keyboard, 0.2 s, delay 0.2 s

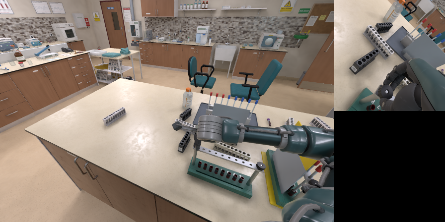R 135 472 399, -1 100 0, 24 0 97, 19, tips 15 30 124, 23 66 125, 7 63 124, -10 43 56, -22 42 51. Base. Head -29 35. Camera 658, 0 58 81, 100 0 0

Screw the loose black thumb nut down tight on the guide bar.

> f1 e2 x15
